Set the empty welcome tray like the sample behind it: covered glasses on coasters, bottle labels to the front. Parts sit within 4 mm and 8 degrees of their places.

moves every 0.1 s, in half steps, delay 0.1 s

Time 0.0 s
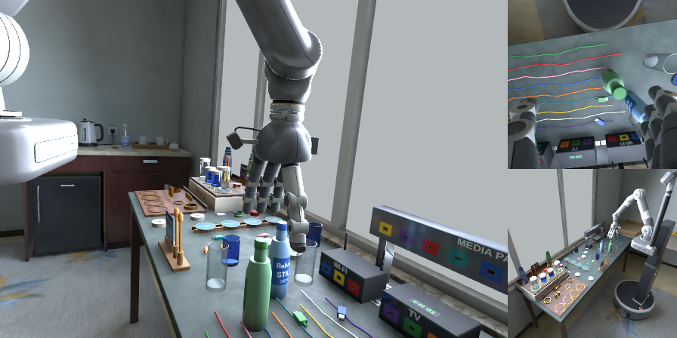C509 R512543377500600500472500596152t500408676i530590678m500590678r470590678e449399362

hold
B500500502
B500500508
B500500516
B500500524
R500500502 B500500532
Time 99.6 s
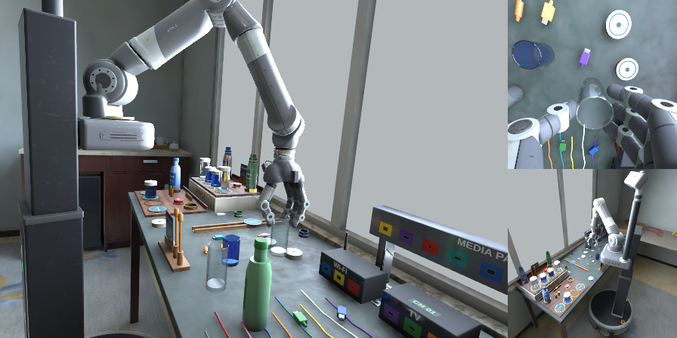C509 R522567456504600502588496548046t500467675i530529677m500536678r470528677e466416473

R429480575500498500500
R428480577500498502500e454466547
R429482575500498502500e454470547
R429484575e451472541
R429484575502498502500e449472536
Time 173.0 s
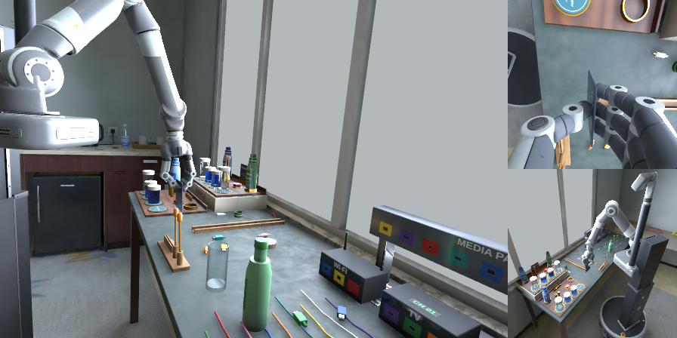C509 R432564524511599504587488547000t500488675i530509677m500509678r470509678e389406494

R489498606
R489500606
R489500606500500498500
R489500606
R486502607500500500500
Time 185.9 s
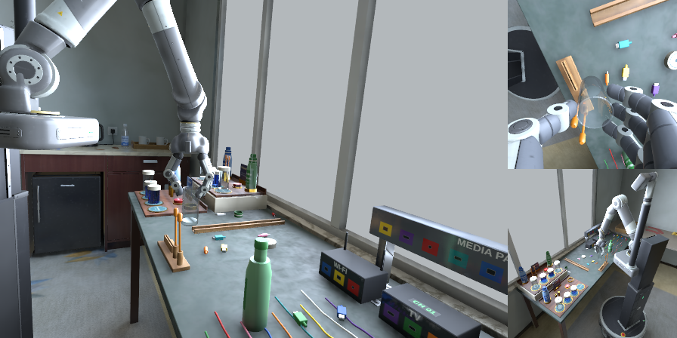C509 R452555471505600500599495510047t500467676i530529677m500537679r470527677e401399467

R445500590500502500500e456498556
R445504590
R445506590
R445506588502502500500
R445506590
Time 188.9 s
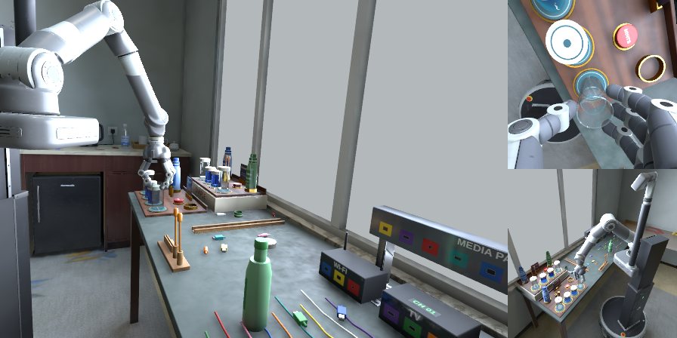C509 R399574560505600500600495504047t500467676i530528677m500537679r470526677e362421519

hold
R500502500
R500504500t500506499m500490498
Rt500502500m500497500
Rt500499500i500501500m500501500r500501500
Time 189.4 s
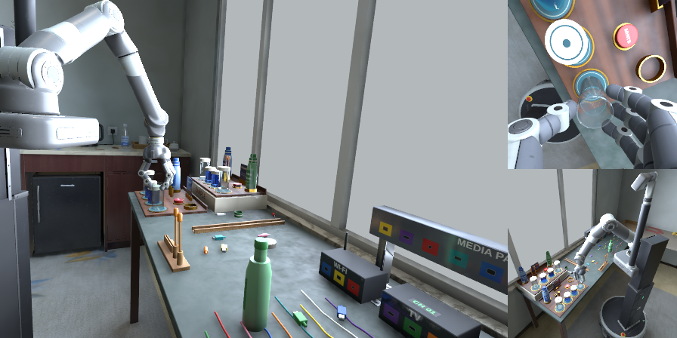C509 R399574560505600500600495504048t500466676i530528677m500537679r470526677e362422519

Rt500498500i500502500m500502500r500503500
Rt500497500i500504500m500503500r500504500
Rt500496500i500505500m500504500r500505500
Rt500493500i500509501m500505500r500510501
Ri500508501m500502499r500509501
Rt500496500m500499499r500507501
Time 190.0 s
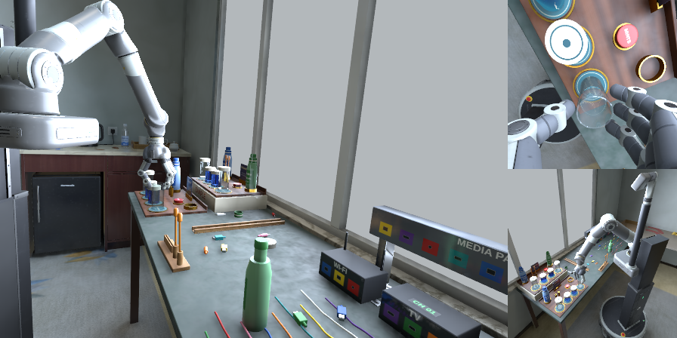C509 R399574560505600500600495504058t500461676i530535677m500542679r470534678e362422519

Ri500503500r500504500
R498496500t500498500i500504500m500499500r500504500
R498478500t500498500r500503500
R503458496t500496500i500505500m500503500r500504500
R513452480t500496500
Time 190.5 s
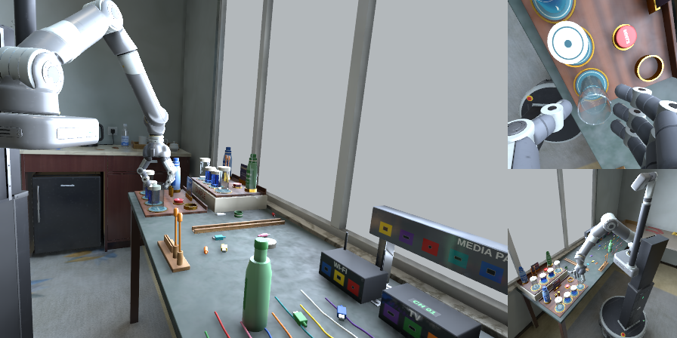C509 R399571560506600500600494504061t500457676i530541678m500541678r470541678e361420518

R525458458e503464468
R541466434500502500500
R552470419
R559474410500502502500
R559480410498502502500
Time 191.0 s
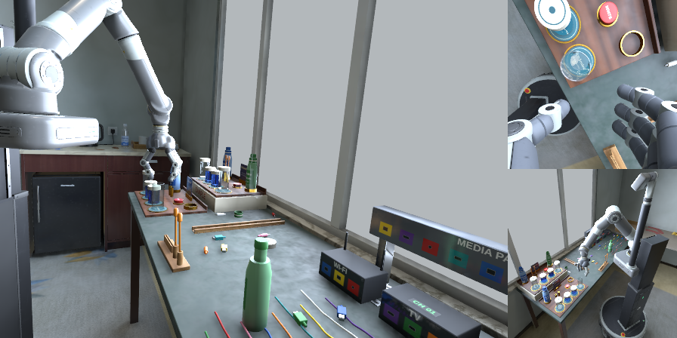C509 R409560544506600501600494503066t500454676i530544678m500544678r470543678e365409508

R557482410498502500500
R555482410498502500500
R558484408500502500500
R560486408500502500500
R557486410498502500500
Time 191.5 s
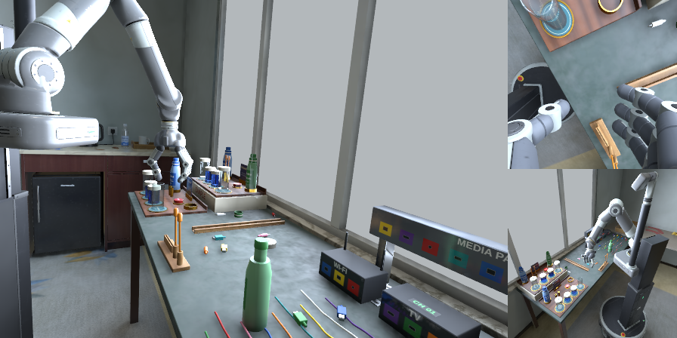C509 R425556518505600501600495502066t500454676i530544678m500544678r470543678e378402494

R557486410498502500500
R557488410500502500500
R560488408500502500500
R560488408498502502500
R557490410498504502500
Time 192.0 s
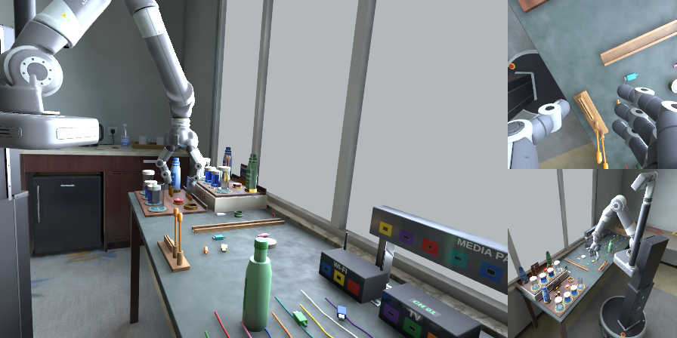C509 R442552492505600500600495500066t500454676i530544678m500544678r470543678e389398480

R557490410
R558490408
R558490408500502500500e530504466
R559492410
R557492412500502500500
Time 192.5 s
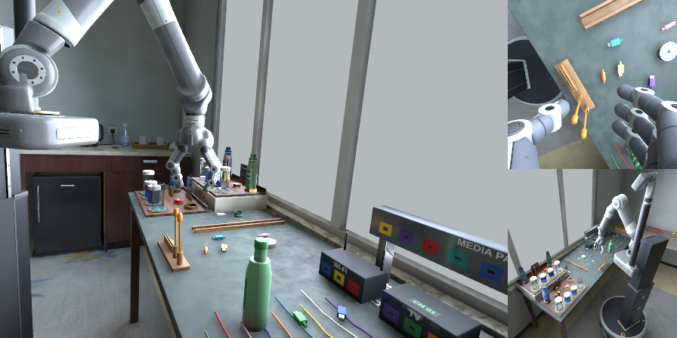C509 R458549467504600500600496498067t500454676i530544678m500544678r470543678e398398469

R558492408
R558492408498502498500
R560492408498504500500
R557494410
R557494410
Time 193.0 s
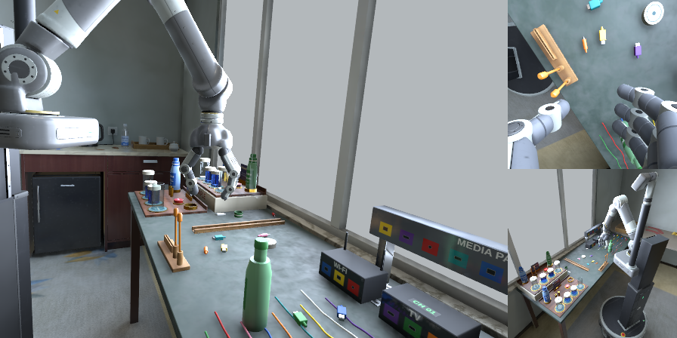C509 R474547441503600500600497496067t500454676i530544678m500544678r470543678e409402458

R558494408500502498500
R560494408
R559496410500502500500
R557498410
R558500408498502500500
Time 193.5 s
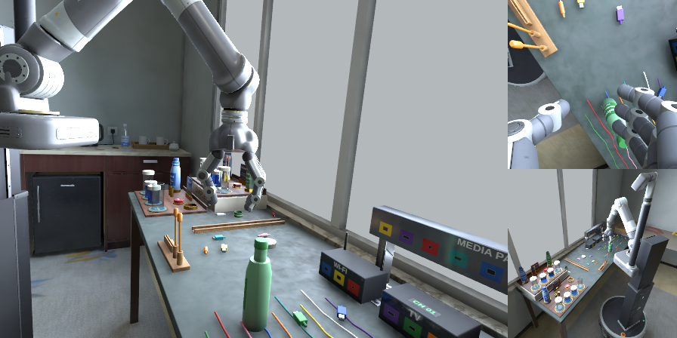C509 R490546416503600500600497494067t500454676i530544678m500544678r470543678e420409446

R557500410
R557504414500502498500
R549508421500502498500
R536516443e529540474
R519522469
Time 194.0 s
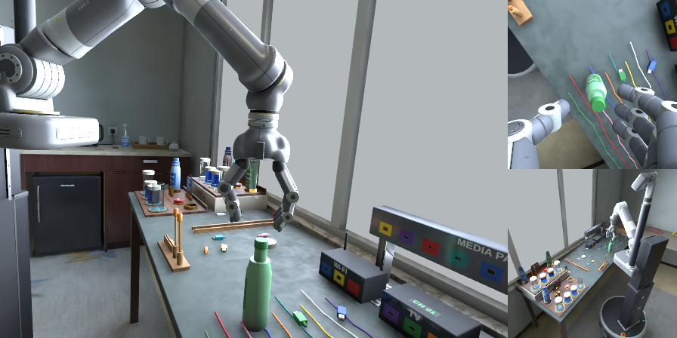C509 R505547392503600500600497493067t500454676i530544678m500544678r470543678e430422433

R510516489
hold
hold
hold
R500520500500502500500
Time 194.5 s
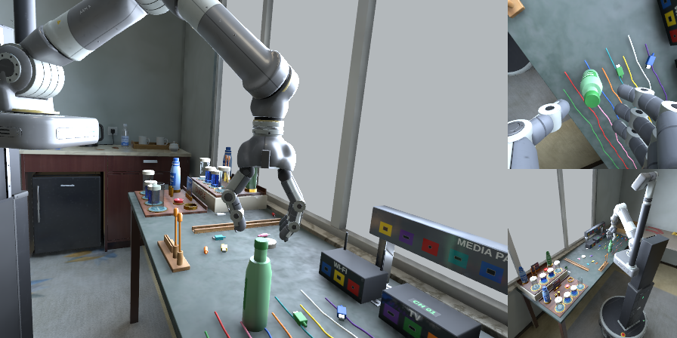C509 R507550389503600500600497493067t500454676i530544678m500544678r470543678e433426431

R500540500
R500550500
R500548498
R498550500
R500550500
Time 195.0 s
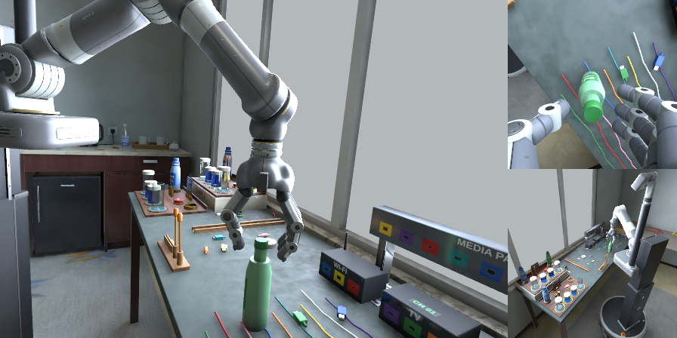C509 R507561389503600500600497492067t500454676i530544678m500544678r470543678e437432429

R500550500
R500548500t500501500
R500544500t500504500i500499501m500498500r500498500
R500538498t500502500i500498500
R500522498t500504500i500498500
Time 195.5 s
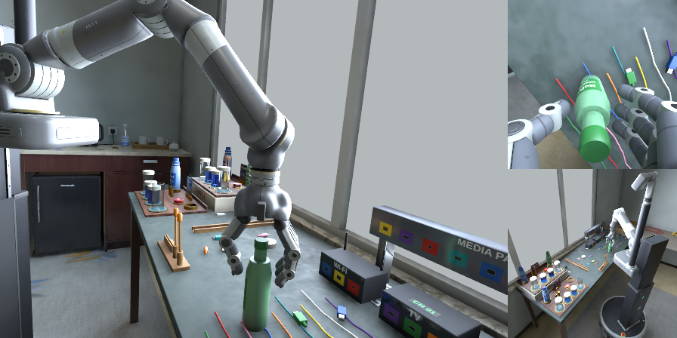C509 R507574389503600500600497492065t500455676i530544678m500543678r470543678e441440427

Rt500499500
Rt500499500
Rt500504500i500496500m500496500r500496500
Rt500512500i500488500m500488500r500488500
Rm500488500r500488500
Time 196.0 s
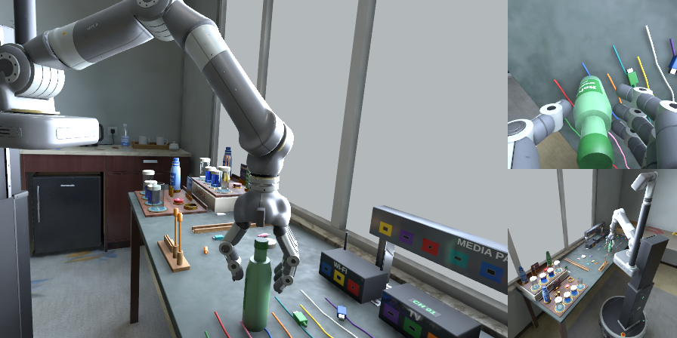C509 R507576389503600500600497492056t500459676i530539678m500539678r470538678e441442427

Rt500512500i500488500m500488500r500488500
Rt500499500i500488500m500500499r500488500
Ri500489500m500500499r500488500
Ri500489500r500489500
Rt500510498i500501499m500494499r500501499
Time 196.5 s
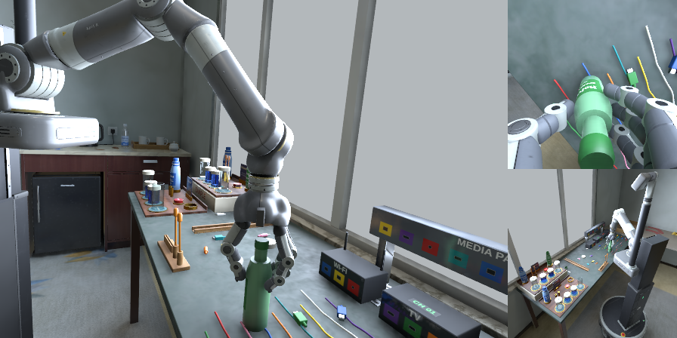C509 R507576389503600500600497492052t500462677i530523678m500537678r470521678e441441427

Rt500516496i500501498m500491498r500501498
Ri500502499
Rt500513497i500498499m500490498
Ri500496499m500487498r500498499
Rt500513497i500495499m500486498r500497499
Rt500514496m500485497r500496499
Rt500515496
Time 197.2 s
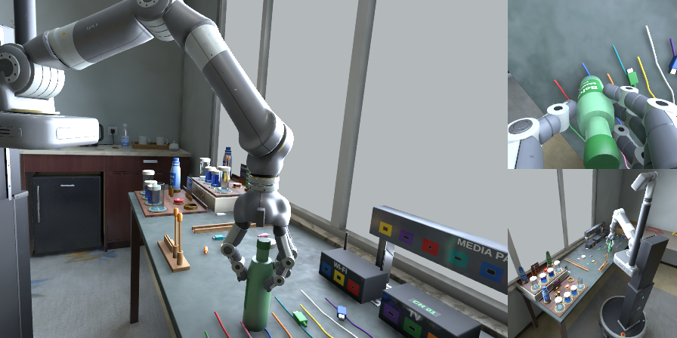C509 R507576389503600500600497492047t500467676i530523677m500537678r470521676e441442427

R500498502m500485497
R496484510500498500500
R491468521500494500500
R480462545500490500500
R472466570500486500500
R467472588500482500500
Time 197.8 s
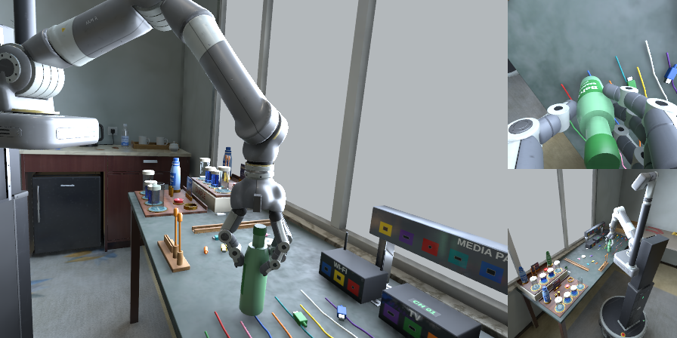C509 R504570397503600500600497498047t500467676i530523677m500537678r470521677e439435430

R462476593500482500500
R460480595500482500500
R460482595500480500500e473462552
R462486595500480502500
R462486595500482502500
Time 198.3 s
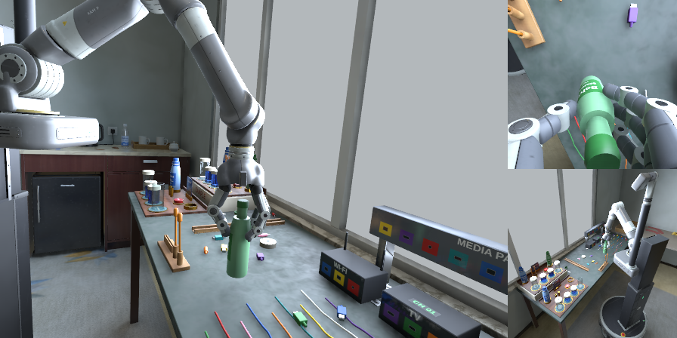C509 R494565423504600500599496516047t500467676i530523677m500537678r470521677e431421443

R462486595500482500500
R460486595500482500500
R460488595502482502500
R462490595502482502500
R462490595500482500500
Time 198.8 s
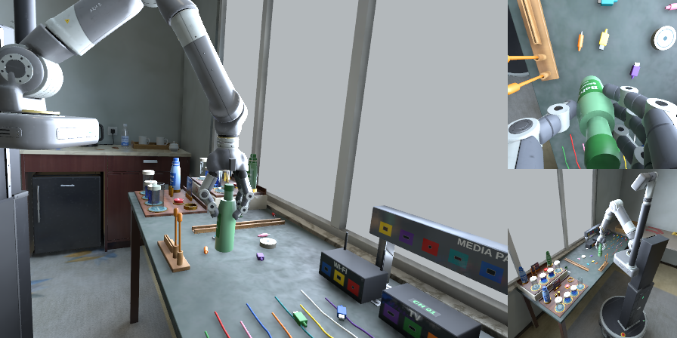C509 R483562450504600501594496533047t500467676i530523677m500537678r470521677e423414456

R460490595500480500500
R462490597502480500500
R462492595502482502500
R462492595500482502500
R462492597500482500500
